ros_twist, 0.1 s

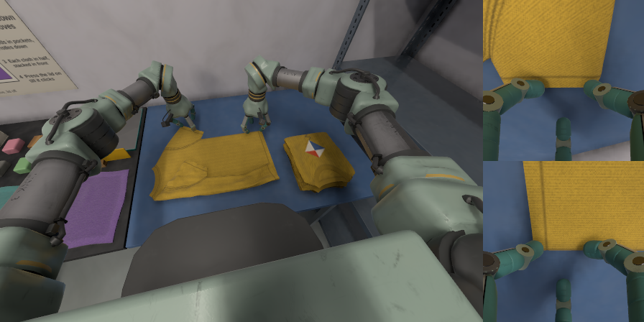R 624 -175 28, 5 0 -100, 50 87 3, 49, tips 0 -33 147, 28 16 147, -28 16 147. L 698 91 29, 19 -12 -97, 7 99 -11, 49, tips 0 33 146, 28 -16 146, -28 -16 147. Base. Head -12 54. Camera 99 -15 551, 56 -12 -82, -20 -98 0

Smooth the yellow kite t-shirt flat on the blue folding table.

right_twist: {linear: {x: -0.003, y: 0.001, z: -0.007}, angular: {x: 0.00, y: 0.00, z: 0.00}}
right_gripper: {position: 0.048}
right_thumb: {thumb_x: 0.000, thumb_y: 0.011, thumb_z: 0.000}
right_index: {index_x: 0.000, index_y: 0.000, index_z: 0.000}
right_middle: {middle_x: 0.000, middle_y: 0.000, middle_z: 0.000}
left_twist: {linear: {x: 0.000, y: 0.000, z: -0.005}, angular: {x: 0.00, y: 0.00, z: 0.00}}
left_gripper: {position: 0.048}
left_thumb: {thumb_x: 0.000, thumb_y: 0.000, thumb_z: 0.000}
left_index: {index_x: 0.000, index_y: 0.000, index_z: 0.000}
left_middle: {middle_x: 0.000, middle_y: 0.000, middle_z: 0.000}
cmd_vel: {linear: {x: 0.000, y: 0.000}, angular: {z: 0.00}}
head: {pan: 0.00, tilt: 0.00}
